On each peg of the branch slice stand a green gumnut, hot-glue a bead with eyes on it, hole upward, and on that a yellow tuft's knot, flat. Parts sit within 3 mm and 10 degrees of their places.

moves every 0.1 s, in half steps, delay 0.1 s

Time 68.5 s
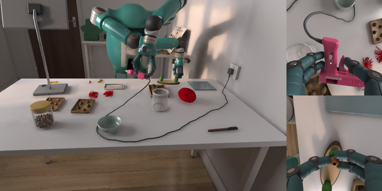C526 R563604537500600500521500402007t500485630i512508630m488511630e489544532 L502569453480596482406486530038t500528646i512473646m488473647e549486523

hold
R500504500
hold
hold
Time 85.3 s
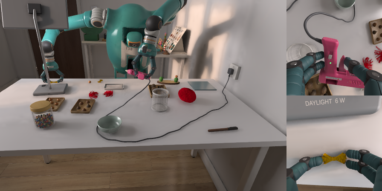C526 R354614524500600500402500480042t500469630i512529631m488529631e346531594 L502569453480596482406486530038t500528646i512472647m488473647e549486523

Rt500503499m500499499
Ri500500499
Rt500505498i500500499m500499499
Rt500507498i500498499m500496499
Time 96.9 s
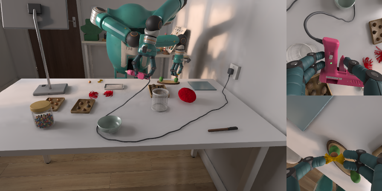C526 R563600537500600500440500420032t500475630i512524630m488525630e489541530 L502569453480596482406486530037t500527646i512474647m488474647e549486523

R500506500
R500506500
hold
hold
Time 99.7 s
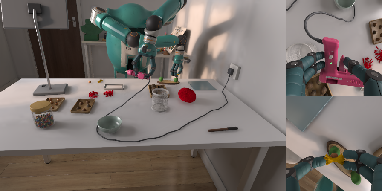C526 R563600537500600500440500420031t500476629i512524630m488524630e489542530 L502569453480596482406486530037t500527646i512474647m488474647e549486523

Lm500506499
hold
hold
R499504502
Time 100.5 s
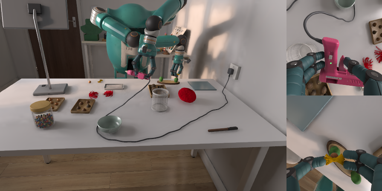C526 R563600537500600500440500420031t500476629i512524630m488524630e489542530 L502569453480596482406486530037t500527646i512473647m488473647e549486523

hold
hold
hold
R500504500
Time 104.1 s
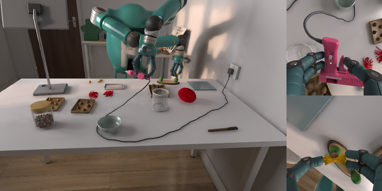C526 R563600537500600500440500420041t500471629i512528630m488529631e489542530 L502569453480596482406486530037t500527646i512473647m488473647e549486523

Rm500502500
hold
R500498500
R500494500
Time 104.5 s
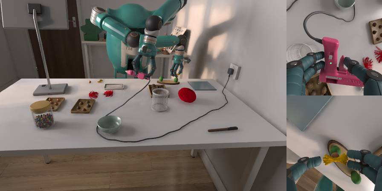C526 R563600537500600500440500420047t500467629i512532630m488532631e489542530 L502569453480596482406486530037t500527646i512473647m488473647e549486523

R500488500
R497478503
R492470506
R489468507
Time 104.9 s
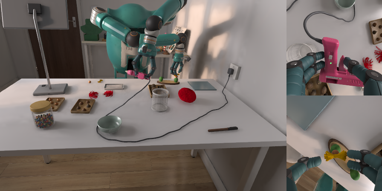C526 R562596537500600500440500420048t500467629i512532630m488532631e489541530 L502569453480596482406486530037t500527646i512473647m488473647e549486523

R489470507e493484483
R491476507e496480482
R494484506e497482486
hold
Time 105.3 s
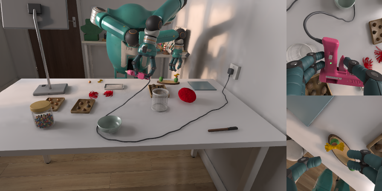C526 R560591539500600500440500420048t500467629i512532630m488532631e487538526 L502570453480596482406486530037t500527646i512473647m488473647e549486523

hold
hold
hold
hold
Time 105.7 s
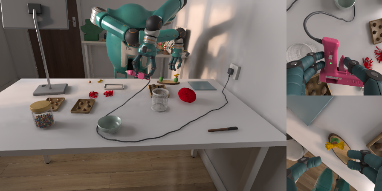C526 R560590539500600500440500420048t500467629i512532630m488532631e487537525 L502569453480596482406486530037t500527646i512473647m488473647e550486523

B500500499
B499499490
B497497474
B495495456
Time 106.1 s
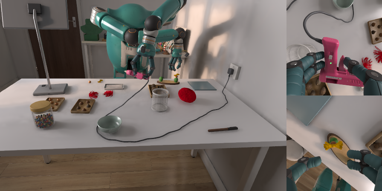C526 R559590538500600500438500422048t500467629i512532630m488532631e486537526 L499569452479596483406485532037t500527646i512473647m488473647e548486522

B493494444
B492494439
B493494440
B494495449
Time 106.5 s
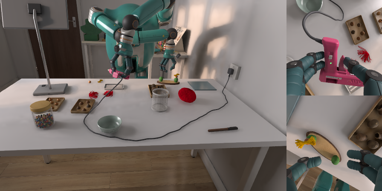C526 R543590528500600501426500433048t500467629i512532630m488532631e471537528 L470569454477596486413486547037t500527646i512473647m488473647e532486515

R500500500 B496497463
B498498481
hold
hold
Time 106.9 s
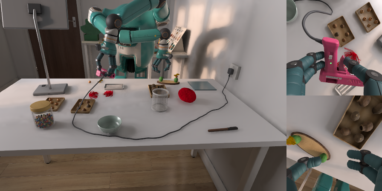C526 R534590524500600501420500440048t500467629i512532630m488532631e460537531 L455569457476596489418486555037t500527646i512473647m488473647e520486511

hold
hold
hold
R493502502493502495500t500504500i500495500m500495500
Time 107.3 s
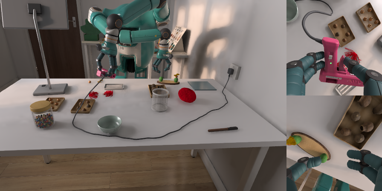C526 R535590524500600501420500440048t500467629i512532630m488532631e461537531 L455569457476596488418486555037t500527646i512473647m488473647e520486511

R482504502486504491500 Lt500491497i500505499m500507498
R463508504481506487500t500504500m500495500
R444512508476506483500t500506500i500495500m500495500
R423514508476504483500i500496500m500495500
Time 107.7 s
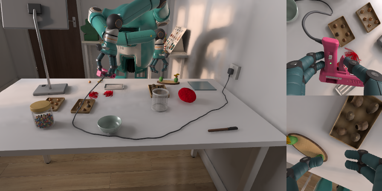C526 R529591524508599489418500443039t500471629i512527630m488527631e453541528 L455569457475596489418486555037t500527646i512473647m488473647e520486511

R407514509480500484500e392532476
R401514509483496488500t500499500i500500501m500499500e387524483
R400514507486494491500t500500499i500498499m500498499e388518492
R398512506491494495500t500498500i500499500m500499500e388512498
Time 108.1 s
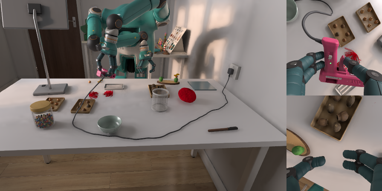C526 R509594526519595474418500443032t500474629i512524631m488524630e430548523 L455569457476596488418486555037t500527646i512473647m488473647e520486511

R396512505493492495500t500502499i500498499m500498499e386508504
R397510504495492496500t500502501i500500501m500500501e381502511
R397510504497490497500t500503500i500499500m500499500e379512529
R399510504498488499500t500501501i500500501m500501501e379516546
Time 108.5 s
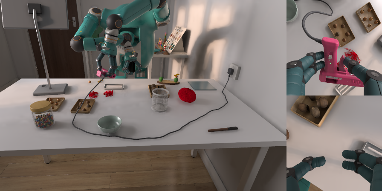C526 R487596526524592470421501438030t500475629i512523630m488522630e404550524 L455569457476596489418486555037t500527646i512473647m488473647e520486511

R397512504498488499500e378498550
R397510502500488500500e378472550
R397510502502488501500e382458556
R398508500501486503500e389446560
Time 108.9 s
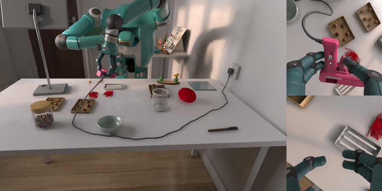C526 R464599527528592472428500431030t500476630i512523631m488523631e377549535 L455569457476596489418486555037t500527646i512473647m488473647e520486511

R397510502503484503500e397436567
R397508502504482506500e407428569
R396506499506480506500e423422568
R398508500507478509500e439420563
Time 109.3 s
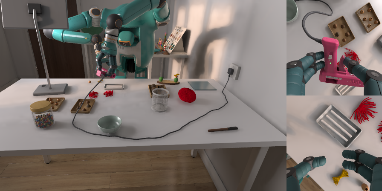C526 R442600527528593477437500422030t500476630i512523631m488523631e355536549 L455569457475596489418486555037t500527646i512473647m488473647e520486511

R401508499509476512500
R407504499508474513500
R417504500509472516500
R430502499510472520500
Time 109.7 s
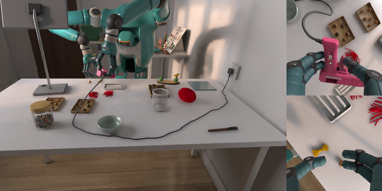C526 R421602527523597487452500412030t500476630i512523631m488523631e344520561 L455570457476596489418486555037t500527646i512473647m488473647e520486511

R446500498509472522500
R463498497509472522500
R475498498507474522500
R488498498506480519500
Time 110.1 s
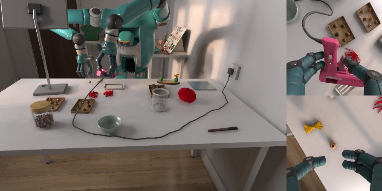C526 R410602527509600497472500404030t500476630i512523631m488523631e343515562 L455569457476596489418486555037t500527646i512473647m488473647e520486511

R494496498503486516500
R498498499501492509500
hold
hold
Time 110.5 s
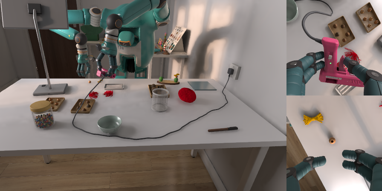C526 R408601527500600500481500402030t500476630i512523631m488523631e345516558 L455569457476596489418486555037t500527646i512473647m488473647e520486511

hold
R506506500
R515514501
R519522500 Lt500490497i500507499m500508498
